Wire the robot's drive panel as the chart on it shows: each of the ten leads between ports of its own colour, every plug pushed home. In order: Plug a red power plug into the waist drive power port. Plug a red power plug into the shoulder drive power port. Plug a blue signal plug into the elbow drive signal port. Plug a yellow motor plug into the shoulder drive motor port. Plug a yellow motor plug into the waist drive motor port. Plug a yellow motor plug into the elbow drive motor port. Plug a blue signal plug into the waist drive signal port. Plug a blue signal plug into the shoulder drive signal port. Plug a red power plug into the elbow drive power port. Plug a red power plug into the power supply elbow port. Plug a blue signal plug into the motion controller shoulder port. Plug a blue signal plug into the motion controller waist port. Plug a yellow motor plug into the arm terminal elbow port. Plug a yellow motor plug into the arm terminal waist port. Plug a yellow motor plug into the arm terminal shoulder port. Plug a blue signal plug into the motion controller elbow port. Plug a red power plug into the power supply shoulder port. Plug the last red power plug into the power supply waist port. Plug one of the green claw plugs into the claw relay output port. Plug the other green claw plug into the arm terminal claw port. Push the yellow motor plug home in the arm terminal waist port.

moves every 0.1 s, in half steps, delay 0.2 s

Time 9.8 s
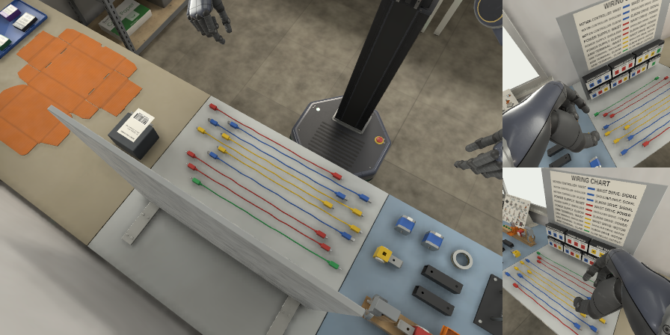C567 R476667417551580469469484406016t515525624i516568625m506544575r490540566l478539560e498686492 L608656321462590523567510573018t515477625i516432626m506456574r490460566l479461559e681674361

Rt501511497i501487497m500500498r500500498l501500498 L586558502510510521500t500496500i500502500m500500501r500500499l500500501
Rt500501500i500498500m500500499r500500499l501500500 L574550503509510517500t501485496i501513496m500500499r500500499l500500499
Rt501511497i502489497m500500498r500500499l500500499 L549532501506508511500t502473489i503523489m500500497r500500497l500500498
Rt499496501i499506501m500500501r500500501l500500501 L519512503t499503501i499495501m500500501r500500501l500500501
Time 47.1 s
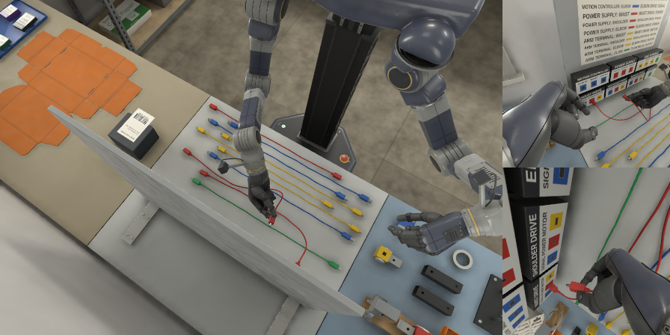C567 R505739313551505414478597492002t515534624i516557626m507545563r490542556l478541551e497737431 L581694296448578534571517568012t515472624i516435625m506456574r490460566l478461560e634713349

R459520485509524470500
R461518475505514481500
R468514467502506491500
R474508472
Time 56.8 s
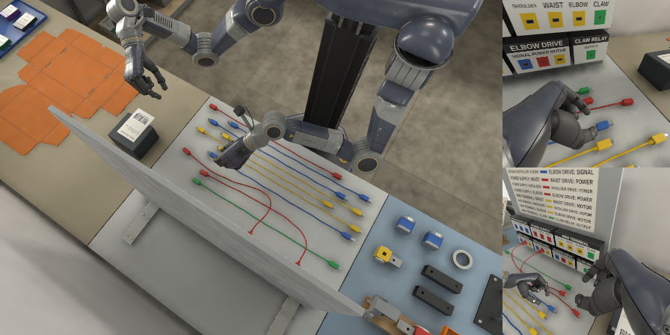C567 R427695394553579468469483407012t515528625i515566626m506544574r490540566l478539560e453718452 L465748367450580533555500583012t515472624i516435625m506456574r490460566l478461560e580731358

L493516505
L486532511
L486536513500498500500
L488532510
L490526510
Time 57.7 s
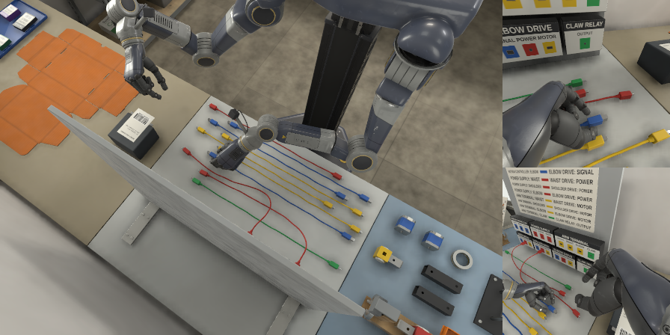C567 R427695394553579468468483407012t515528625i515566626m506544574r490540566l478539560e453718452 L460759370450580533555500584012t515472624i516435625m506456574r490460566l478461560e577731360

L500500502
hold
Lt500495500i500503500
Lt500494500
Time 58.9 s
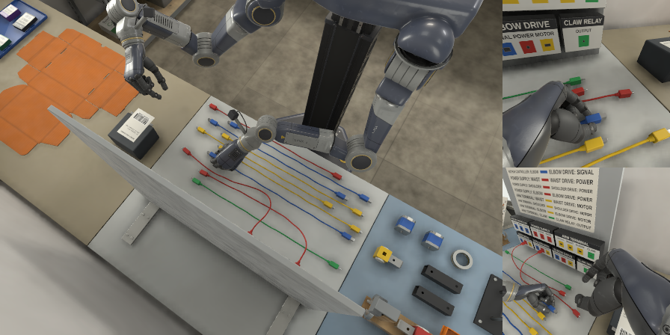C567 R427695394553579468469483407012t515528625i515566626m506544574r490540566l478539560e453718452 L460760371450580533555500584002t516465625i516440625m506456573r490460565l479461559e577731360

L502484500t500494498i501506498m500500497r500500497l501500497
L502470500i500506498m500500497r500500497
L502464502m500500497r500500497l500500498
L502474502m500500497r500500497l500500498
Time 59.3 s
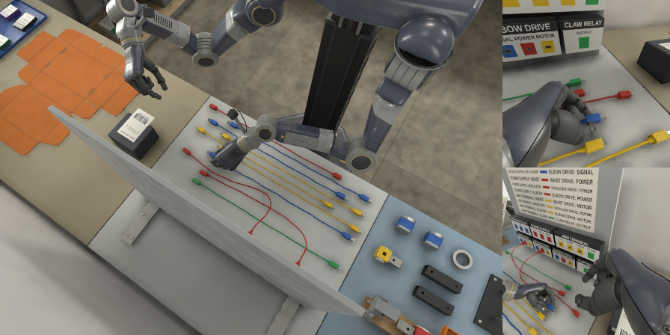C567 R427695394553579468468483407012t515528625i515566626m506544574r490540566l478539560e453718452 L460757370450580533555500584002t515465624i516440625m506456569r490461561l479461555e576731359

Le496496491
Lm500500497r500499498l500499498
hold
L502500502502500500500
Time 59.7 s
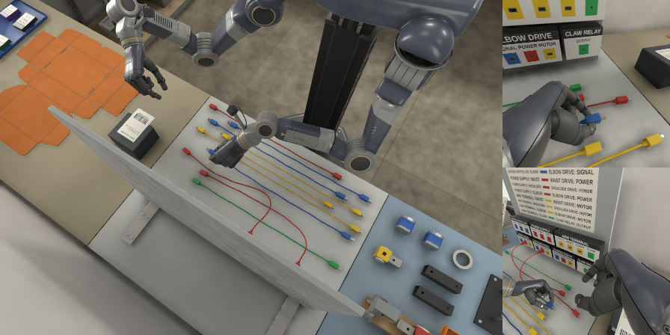C567 R427695394553579468468483407012t515528625i515566626m506544574r490540566l478539560e453718452 L460753371450580533555500584002t515465624i516440625m506456566r490460558l479460553e576730358

L510494510506496501500m500499498r500498499l500499499
L528478531515488503500
L543468545526480507500
L549468536536474508500t501492498i501508498r499499499l500499500
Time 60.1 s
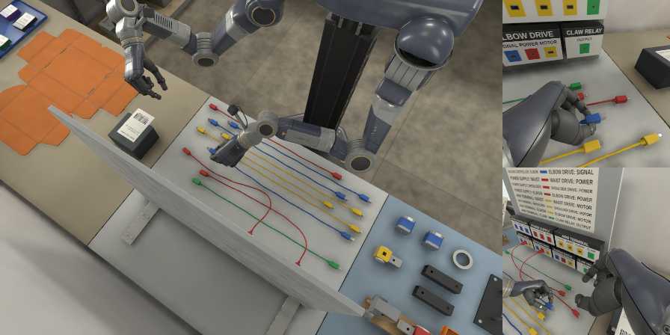C567 R426695394553579468469483407012t515528625i515566626m506544574r490540566l478539560e453718452 L463750375446576536549494587002t515465624i516440625m506455563r490458557l478459551e577731360

L552472515540470509500t501490497i502510497r499499499
L550478493540470509500t501488496i502512496
L547482479542470508500t501487495i502513495
L546484473542470508500t502488496i502512496l500500499
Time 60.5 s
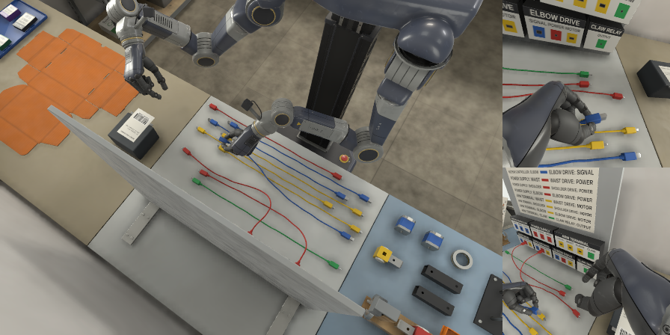C567 R427695394553579468469483407012t515528625i515566626m506544574r490540566l478539560e453718452 L472745378434562543533472590002t516464624i516440625m507455563r490457556l478458551e587737372

L541486470540470509500t501493498i501507498m500500499r500499499
L534486463540470509500t501494498i501506498
L525486457542470508500m500500501l501500500
L514486453542470508500m500500501r500500501l501500501
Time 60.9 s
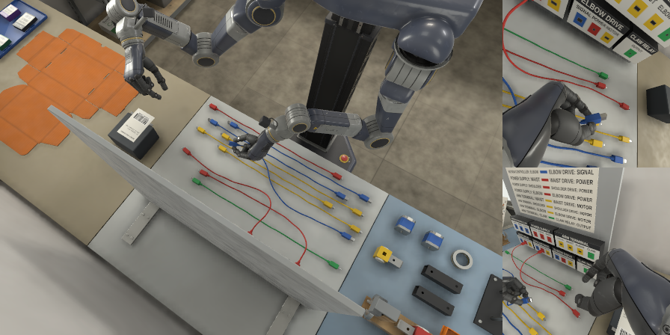C567 R427695394553579468469483407012t515528625i515566626m506544574r490540566l478539560e453718452 L481741371420543542515446583002t516465624i516440625m507455563r490457556l478458551e596738384

L507486448540470509500
L504486446540470509500
L502486447540470509500
L502488445540470509500
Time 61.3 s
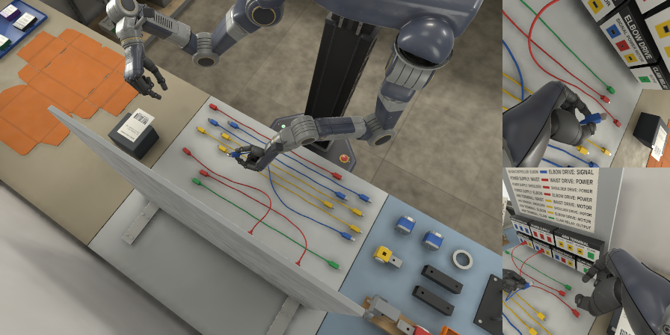C567 R427695394553579468468483407012t515528625i515566626m506544574r490540566l478539560e453718452 L482737358408522531501420560002t516465624i516440625m507455563r490457557l478458551e595738384

L500496445540470509500
L493504442540470509500
L487514441540470509500i501507498
L484520438540470509500
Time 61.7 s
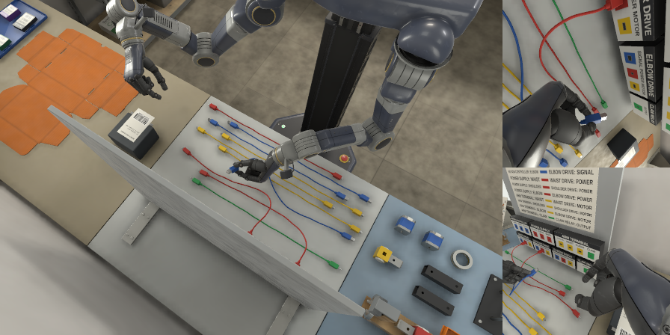C567 R427695394553579468468483407012t515528625i515566626m506544574r490540566l478539560e453718452 L481736346402510516496406535002t516465624i516440625m507455563r490457557l478458551e593738379

L480522435538472507500t501492498i501508497e486492456
L473526432532478506500t501493499i501507498
L472526434523484504500t501491498i501509497r500500499
L474522450513492502500t501489497i502510497m500500499
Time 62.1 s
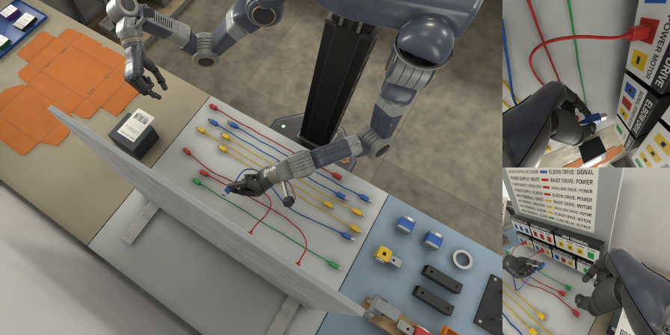C567 R427695394553579468468483407012t515528625i515566626m506544574r490540566l478539560e453718452 L475741330400502497498400506002t516465624i516440625m507455563r490457557l478458551e590736370

L481516463504496501500t501488496i502512496
L487512474t501486495i502514495
L493506485t501491497i501510497l500500499
L497502492t501495498i501507498
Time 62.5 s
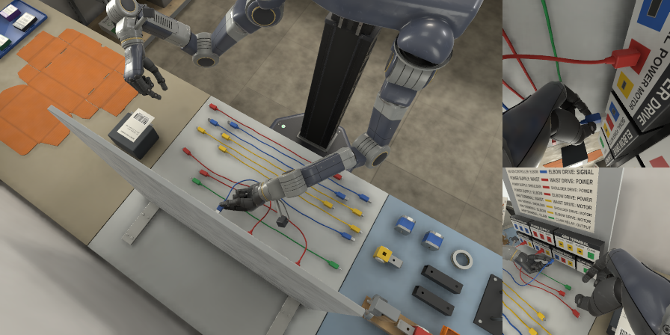C567 R427695394553579468468483407012t515528625i515566626m506544574r490540566l478539560e453718452 L470745321400501493499400500001t516464624i516440625m507455563r490457556l478458551e586734363

hold
Lm500500501l500500501
L504498501i501506498
hold
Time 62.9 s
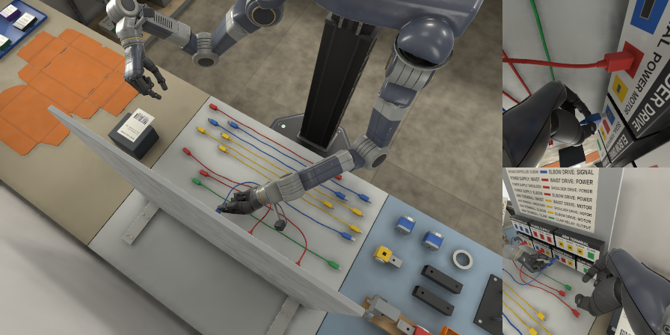C567 R427695394553579468469483407012t515528625i515566626m506544574r490540566l478539560e453718452 L469745320400501493498400500003t516465624i516440625m507455563r490457556l478458551e585734362

L502498498
L501498494500502500500
L501498492500504498500
L501498492
L499498494
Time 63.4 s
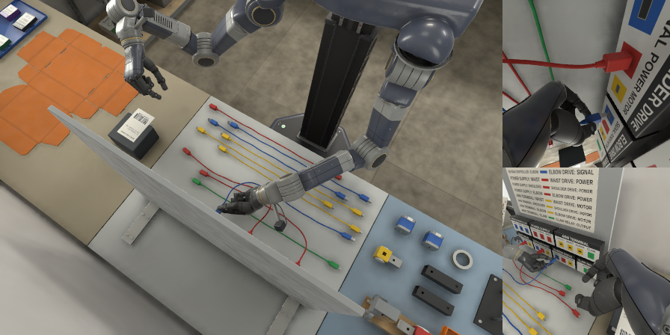C567 R427695394553579468468483407012t515528625i515566626m506544574r490540566l478539560e453718452 L469745319400502494498400500003t516465624i516440625m507455563r490457556l478458551e584733361

L499498496
L499498496
hold
hold
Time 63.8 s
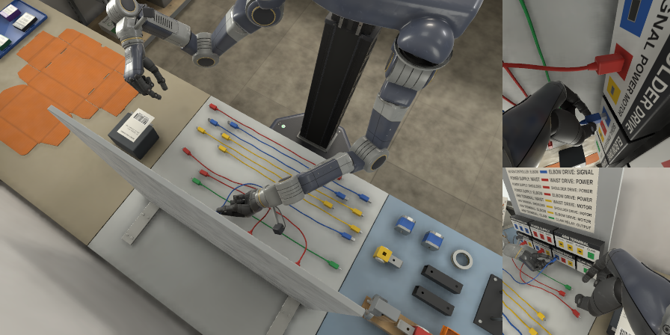C567 R427695394553579468469483407012t515528625i515566626m506544574r490540566l478539560e453718452 L469745318400503494497400500003t516465624i516440625m507455563r490457556l478458551e584732360

L497494494
L495492493t501489497i501511497r500500501
L494492491t502483495i503517494
L496494491t502484495r499500500l501500500
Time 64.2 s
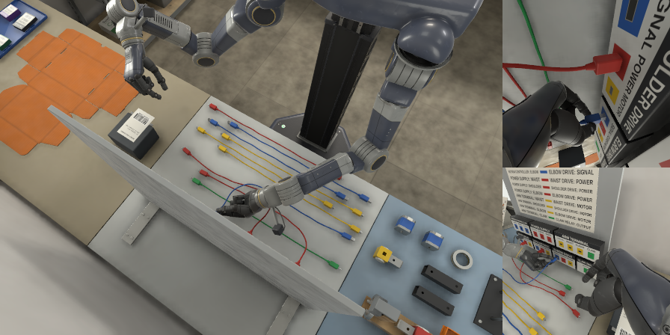C567 R427695394553579468469483407012t515528625i515566626m506544574r490540566l478539560e453718452 L468745317400503494497400501002t515465624i516440625m507455563r490457556l478458551e583732359

L496492489t503484494i503519492r500500499
L494492489t503481492i504522490m500500499
L493490485t504478491i505525489
L493490483t505475489i506529487
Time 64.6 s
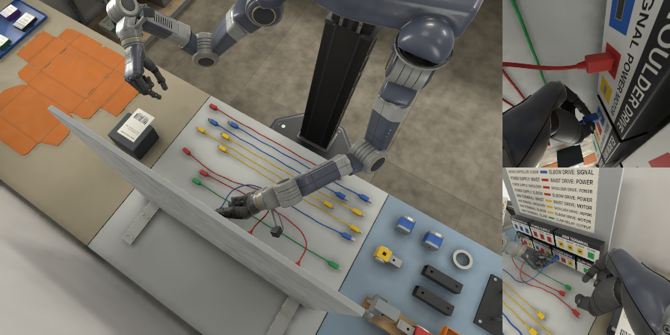C567 R427695394553579468469483407012t515528625i515566626m506544574r490540566l478539560e453718452 L467744316400503495497400500000t515463623i516440625m507455563r490457556l478458551e582731357

L492488479t506473487i507532484
L492486477t506472486i507533482
L492486479t505471485i506532483
hold
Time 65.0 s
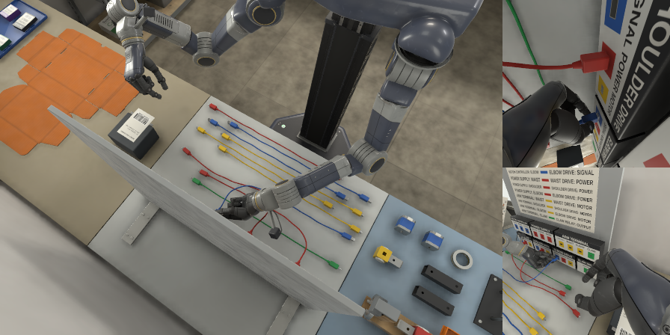C567 R427695394553579468468483407012t515528625i515566626m506544574r490540566l478539560e453718452 L466744314400504495496400500000t514461623i515439625m507455562r490457556l478458551e581730356

hold
hold
L499494492
L502502498t504479491i504527489
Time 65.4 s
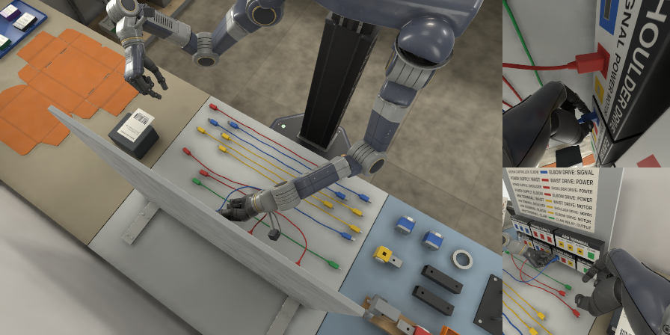C567 R427695394553579468469483407012t515528625i515566626m506544574r490540566l478539560e453718452 L466744314400504495496400499000t513460622i516438625m507455562r490457556l478458551e581730355

L504504499t501492497i501509497
L504504499t499500500i499499500
Lt499501499i498497500
L504502499t499502499i499496500
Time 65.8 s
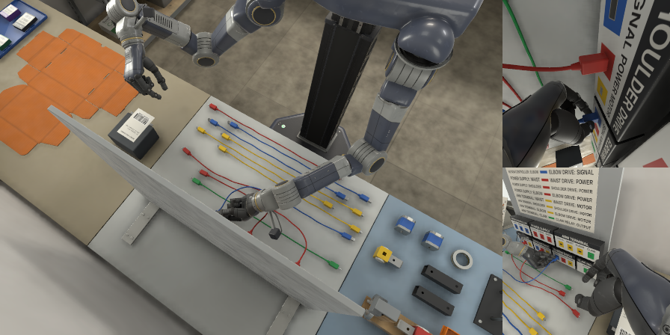C567 R426695394553579468468483407012t515528625i515566626m506544574r490540566l478539560e453718452 L466745314400503495497400500001t514463623i516438625m507455562r490457556l478458551e582731357

L506502501i499496500
L511498504i499499500
L528488507t501499500i500501500e518506507
L545478512498500500500
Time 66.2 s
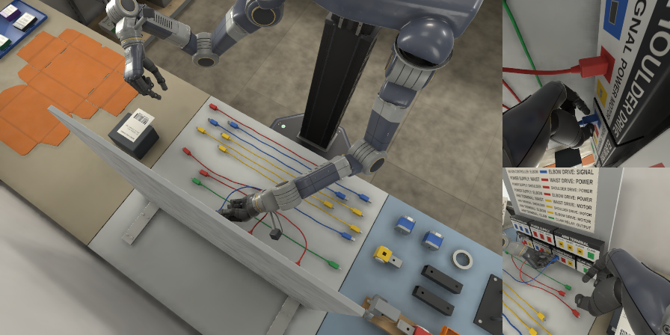C567 R426695394553579468469483407012t515528625i515566626m506544574r490540566l478539560e453718452 L468745315400503494497400500006t513465622i515434625m507455562r490457556l478458551e582731358

L569462520496504501500t501504501m500501503r500501502l500501502
L580454526492508499500t501505501m500501506r500502503l500502503
L560464529477516496500t501505501i500499500m500500505r500502506l500501502
L529478533464526494500t501504501m500500503r500501505l501502503
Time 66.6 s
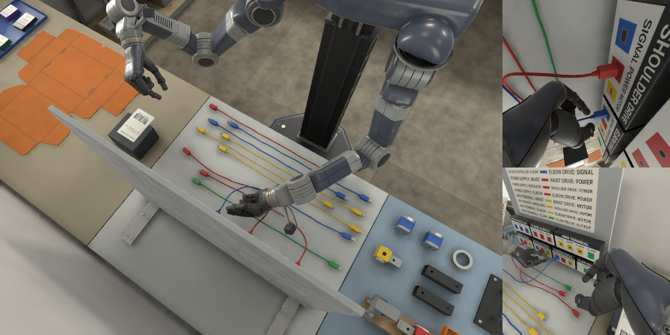C567 R427695394553579468469483407012t515528625i515566626m506544574r490540566l478539560e453718452 L481738318400503497497400504007t514468623i515435625m507456565r490458558l478459553e590735365

L500492533460532493500m500502504l501502503
L485500531458532494500m500502504r500500502l501502503
L481500528456532494500m500501504r500500502l500500502
L479500530458532492500r500500502l500500502
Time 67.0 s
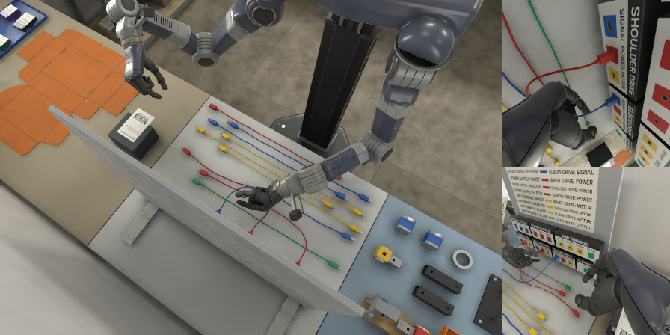C567 R426695394553579468468483407012t515528625i515566626m506544574r490540566l478539560e453718452 L483736326402510517496406534010t515471624i515434625m507458571r490459563l479462557e591736367

L481502530458532492500r500500502
L481502530458532494500m499499501e498492478
L479502530458530494500l500499501
L479502530458530494500m500499501
